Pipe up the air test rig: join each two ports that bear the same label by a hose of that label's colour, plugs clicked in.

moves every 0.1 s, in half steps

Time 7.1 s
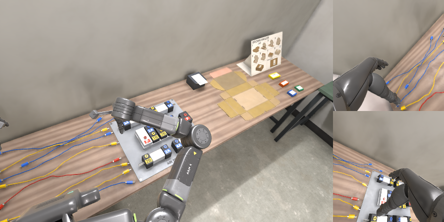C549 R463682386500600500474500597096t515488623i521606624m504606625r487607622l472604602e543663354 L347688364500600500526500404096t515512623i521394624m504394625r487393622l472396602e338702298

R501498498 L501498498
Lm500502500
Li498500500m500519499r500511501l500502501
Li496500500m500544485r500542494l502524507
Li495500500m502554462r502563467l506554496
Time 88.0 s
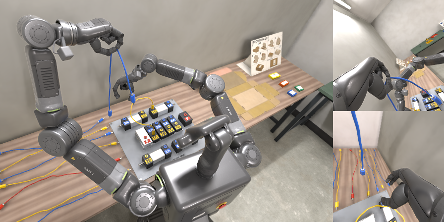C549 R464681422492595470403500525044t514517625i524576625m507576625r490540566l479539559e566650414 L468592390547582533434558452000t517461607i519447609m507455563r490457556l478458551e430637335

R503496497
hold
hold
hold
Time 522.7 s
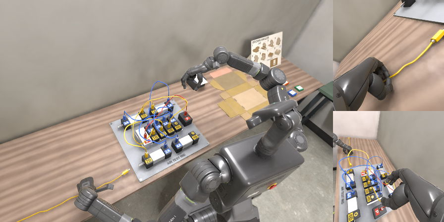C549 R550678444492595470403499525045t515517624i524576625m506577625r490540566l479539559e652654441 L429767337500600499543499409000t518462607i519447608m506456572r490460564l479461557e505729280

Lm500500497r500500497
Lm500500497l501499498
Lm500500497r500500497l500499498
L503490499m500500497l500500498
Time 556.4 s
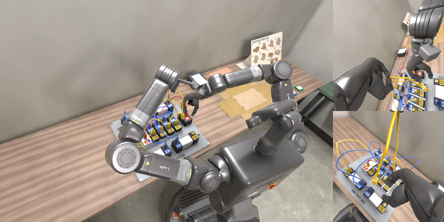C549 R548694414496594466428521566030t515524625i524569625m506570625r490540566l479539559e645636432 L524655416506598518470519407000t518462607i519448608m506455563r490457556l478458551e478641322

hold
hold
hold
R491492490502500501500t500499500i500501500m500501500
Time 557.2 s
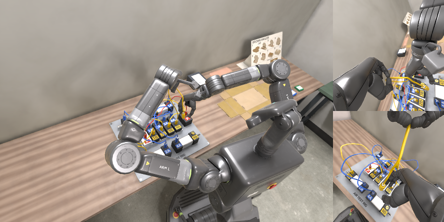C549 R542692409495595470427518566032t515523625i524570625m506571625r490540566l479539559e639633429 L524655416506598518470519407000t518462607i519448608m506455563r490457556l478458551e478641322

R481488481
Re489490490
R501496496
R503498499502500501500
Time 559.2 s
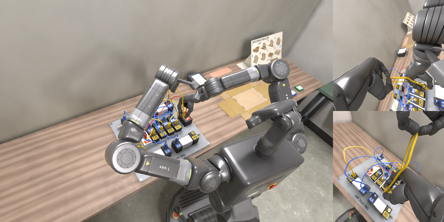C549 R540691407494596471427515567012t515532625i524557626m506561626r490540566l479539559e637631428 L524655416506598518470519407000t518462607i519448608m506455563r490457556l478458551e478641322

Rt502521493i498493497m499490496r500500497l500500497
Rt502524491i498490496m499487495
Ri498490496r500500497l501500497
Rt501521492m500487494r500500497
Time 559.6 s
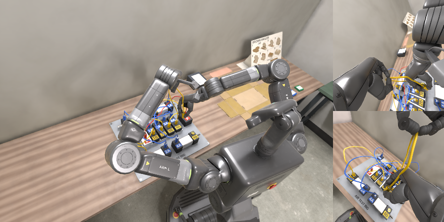C549 R540691407494596471427515567007t516536624i524556625m506560626r490540563l479540556e637631428 L524655416506598518470519407000t518462607i519448608m506455563r490457556l478458551e478641322

Rl501501498
Rr500500497l500500498
hold
R504498499499498502500r500501497l500500498 L504498499
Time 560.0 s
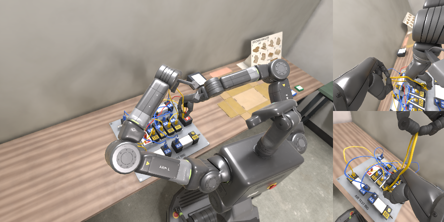C549 R540691407494596471427515567007t516536624i524556625m506560626r491540559l479540554e637631428 L524655416506598518470519407000t518462607i519448608m506455563r490457556l478458551e478641322

R518500504503494503500 L515504501500504500500
R533504509508490507500 L529512502500508500500
R551508518511484510500r499501498l500501499 L547522504500514500500
R564510522514478513500 L560528504500518500500
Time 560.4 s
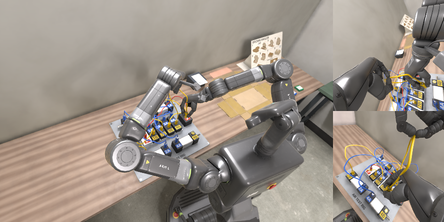C549 R545692409491596475422509562007t516536624i524556625m506560626r490541557l479540552e645633430 L529658417507598518465519408000t518462607i519448608m506455563r490457556l478458551e478640324

R572514525516476514500e587520518 L564536503500520500500e500504525
R570522524516476514500t500521492i498492497r500502499l500501499e588524514 L563544503500520500500
R562538522514478513500 L556562498500522500500
R554556516513482511500 L546578495500524500500
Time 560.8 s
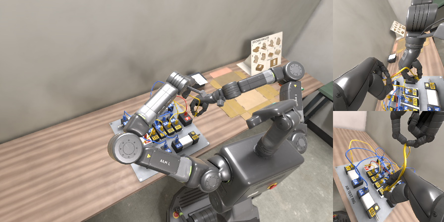C549 R559698415484597484412493548007t516536624i524556625m506560626r490543556l478542551e663638434 L542668418509598517451519415000t518462607i519448608m506455563r490457556l478458551e478641329

R540570512510486508500 L531594490501524498500
R525576507505490504500 L519600483501522498500
R514580503 L507602479500522500500
R506580502502498501500e491556520 L500602477500522500500
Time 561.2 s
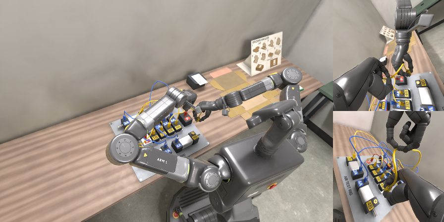C549 R565714417481597487409488540007t516536624i524556625m506560626r490543556l478542551e669650439 L547689415512598515438519424000t518462607i519448608m506455563r490457556l478458551e475649331

R502578501e489556519 L498602476500522500500e486540493
R503574499e490558518 L498598476500520500500e490528492
R503566499e491556514 L496584480500518500500e495516496
R503552499t499521492e494546511 L497566484500514500500e497510501
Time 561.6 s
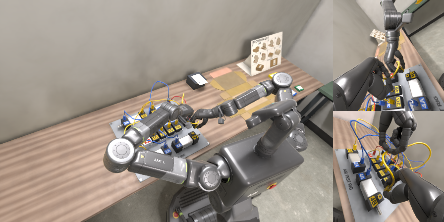C549 R565730417481597488409488540007t516536624i524556625m506560626r490543556l478542551e667662442 L546710410514598513427520434000t518462607i519447608m506455563r490457556l478458551e473655329

R503538499e495536507 L500550487500512500500e497508503
R503528499e499528504 L501538490500508500500e499506504
R502516501e499516502 L500520494e501502503
Re502506501 L501506496499502502500
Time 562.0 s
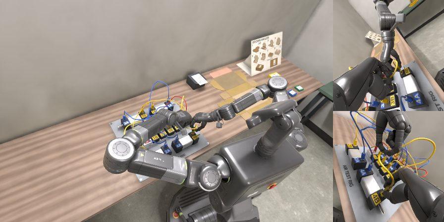C549 R565737417481597488409488540007t516536624i524556625m506560626r490543556l478542551e666669443 L545718408515598512424520439000t518462607i519447608m506455563r490457556l478458551e472657330

R503498499
hold
R503500499
hold
hold
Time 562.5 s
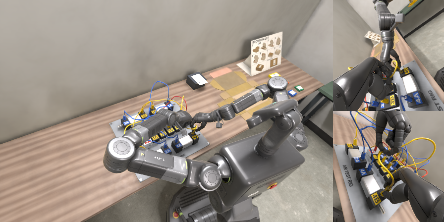C549 R565737418481597488409488540007t516536624i524556625m506560626r490543556l478542551e666669443 L545718408515598512423519439000t518462607i519447608m506455563r490457556l478458551e473656330

L503496497
hold
hold
hold
Rt498521492
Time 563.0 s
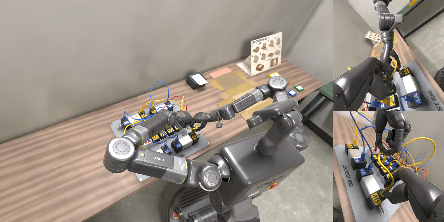C549 R565737417481597488409487540007t516536624i524556625m506560626r490543556l478542551e666669443 L546718408515598512423519439000t518462607i519447608m506455563r490457556l478458551e473656330

R503502499502502501500
R501508496
R501510496502500501500
R503510499
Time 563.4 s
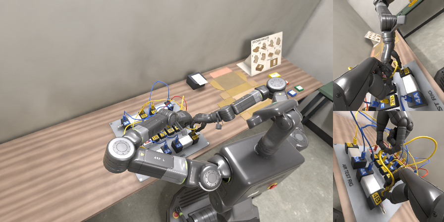C549 R565738417481598489409487540007t515536624i524556625m506560626r490543556l478542551e666671444 L546718408515598512423519439000t518462607i519447608m506455563r490457556l478458551e473656330

R503510499
R503510499
hold
R504504501
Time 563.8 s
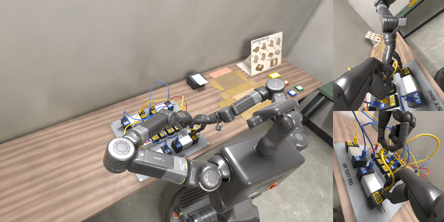C549 R565740417481598489409487540007t515536624i524556625m506560626r490543556l478542551e666673444 L546718408515598512423519439000t518462607i519447608m506455563r490457556l478458551e473656330

hold
hold
R504508499e496500501
R504516499 Lt500499502i500500502m500500502r499501502l500501501
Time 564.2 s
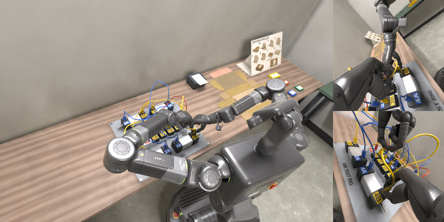C549 R565740417481598489409486540007t515536624i524556625m506560625r490543556l478542551e666672444 L546718408515598512423519439000t518462607i519447608m506455563r490457556l478458551e473656330

R504520499 Lt498513509i497485508m500501507r500502506l500501502
R504522499 Lt497525512i496468512m500500507r500501506l501502507
R506526500 L502500501t497528509i497471508m500500506r500501504
R506530500t502521492i498491497m499488495 Lt499519504i499481503m500500506r500500502
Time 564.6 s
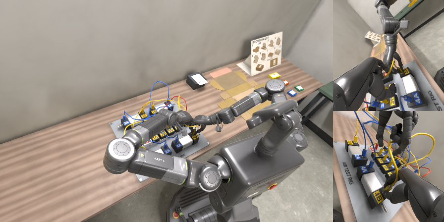C549 R565742417480597490410485540006t515537624i524556625m506561625r490543556l478542551e666674444 L546718407515598512423519439031t515484619i515420620m506456570r490459562l479460557e473656330

Li500493501r500500502l500501502
R504526499 Lt500504501r500500502l500500502
Lr500500502
Lr500500502
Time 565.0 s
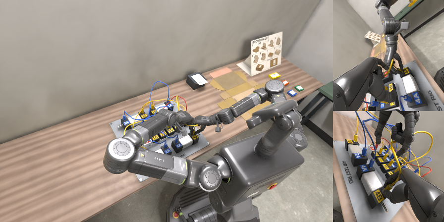C549 R565743417480597490410485540005t516539623i524557625m505562625r490543556l478542551e666675444 L546718408515598512423519439044t515494621i515413621m506456574r490459564l478461559e473656330

hold
Lr500501501
R503514499
R503508499
R501502498
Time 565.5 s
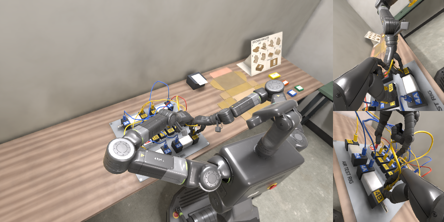C549 R565743417480597490410486540006t516539623i524557625m505562625r490543556l478542551e666675444 L546718408515598512423519439045t515494621i515413621m506456574r490460566l478461560e473656330

R500498500
R500496500
hold
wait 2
Lt501503501i501496502m500500507r500501502
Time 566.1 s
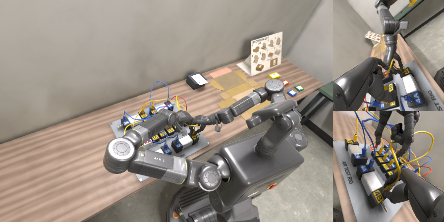C549 R565743417481598489409487540006t516538624i524556625m505562626r490543556l478542551e665674444 L546718408515598512423519439045t515494621i515413621m506456574r490460566l478461560e473656330

Lt501507503i502493504m499495525r500502516l501503508
Lt502514503i505485503m498471544r497483545l500497531
Lt499514501i505487501m497449540r497453552l496469546
Lt500510500m497450524r496440535l490439533
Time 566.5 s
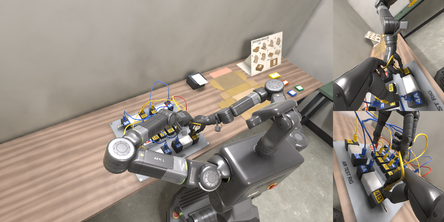C549 R565743417481598489409487540006t516538624i524556625m505562626r490543556l478542551e665674444 L546718408515598512423519439079t516508624i520396625m503430619r488444612l478456594e473656330

Lt499505499i502498499m501463505r500455510l494440509
Lm501474499r501479499l498468496
Lm503481497r501488498l501489495
Rt501513495i498494498m500491497 L503492499t500493502i500503501m501501500r500500499l501501501
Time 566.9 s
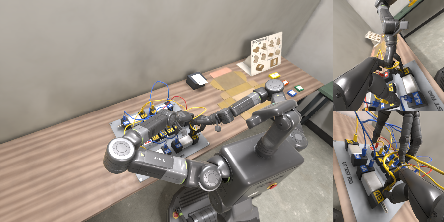C549 R565743417481598489409487540006t516538624i524556625m505562626r490543556l478542551e665674444 L546718408515598512423519439096t515513623i521398625m504389625r488397622l471398604e473656330

Rt500503499i500499499m500498499 L501472498i500503500m500509500
Rt500499500i500501500m500501500 L501448498m500510501
Rt500499500i500501500m500501500 L501422498t500498500m500506500
Rt500499500i500502500m500502500 L497404497t500498500i500495498m500501500r500502500l500499500
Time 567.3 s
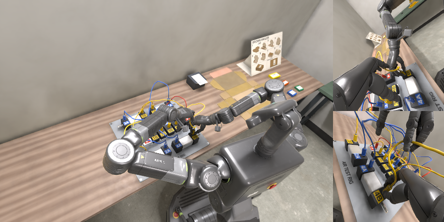C549 R565743417481598489409487540010t516536624i524558626m505563626r490543556l478542551e665674444 L545708408515598512423519439089t515506625i521404627m504398625r487400621l472402606e473654327

Rt500498500i500503500m500502500 L489398490t500501500i500492498m500501500r500500501l500498499
R504494501t500493500i500509500m500507500r500499502l500499501 L478400484t500501500i500496498m500501500r500500501l500499500
R507478509t499486500i499516499m501511499r500496504l501497503 L467404478t500494501i499497499m500503500r500502500l500502501
R511458518t499486500i499514499m501510499r500499505l500499504 L457410472t500501499i499498499m500501500r500499499l499500500
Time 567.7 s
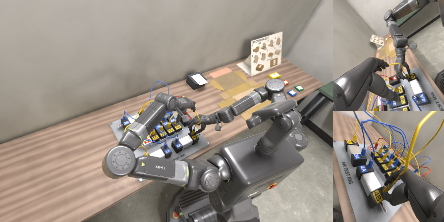C549 R566741418481598489409487540025t516529624i524567625m505570626r490541558l478540552e666673444 L541688405515598512423519439090t515504625i521400626m504400625r487401622l472402606e474652320

R513440524i500508500m501504499r500499503l500499503e523434489 L444422466t500499500i500501500m500501500r500502499l500501500
R515424524i500502500r500501505l500501504 L435432461t500503499r500498500l500498499e494528456
R511406517m500499500 L426444457500500500500r500499500
R516402508499502497500i500499500 L421454453
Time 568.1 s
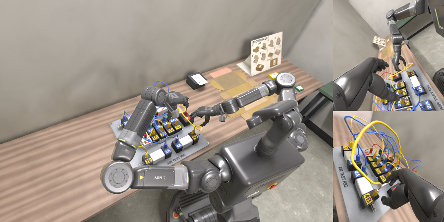C549 R568726423481598489409487540040t515519624i524575625m506574625r490541563l478540557e671658441 L527673396515598512423520439089t515505624i521401626m504401625r487400622l472403606e473657311

R535398514498506499500r500500502l500500501 L419452453
R561418519494512498500e575444456 L423458454
R588442528492516499500r500499501l500499501e597474451 L428460458
R603462534492520499500r500499501e609500447 L437466463
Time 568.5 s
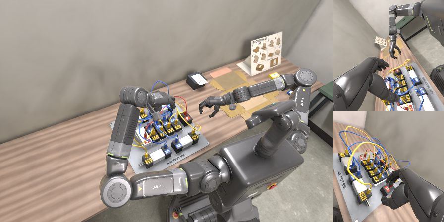C549 R579708427481597488413489548040t515519624i524574625m506574625r490541565l478540558e686646432 L510664386516598513423520439090t515506624i521401626m504401625r487400621l472402605e473663304

R606474537490520499500e608522446 L452476475
R606474537490520499500l501500501e603530441 L467484484
R606474537490520499500e596538436
R606474535492520499500e589546432 L498498499
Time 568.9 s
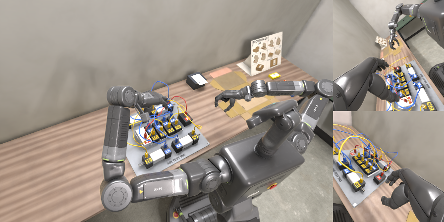C549 R601703435479596484421492561040t515519624i524574625m506574625r490540566l479540559e709652420 L503661382515598513423520439090t515506624i521401626m504401625r487400621l472402605e473664303

R608474536491520497500l500499500
R606474535491520497500
R599476532492518497500 L501498503
R588480528492516497500
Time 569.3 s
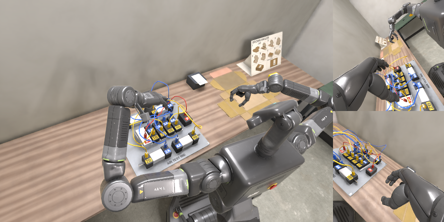C549 R622697441477595482430497572040t515519624i524574625m506574625r490540566l479539559e724664406 L503660382515598512423519439090t515506624i521401626m504401625r487400621l472402605e473664303

R566484523494512498500
R543490517496510499500
R520494509
hold
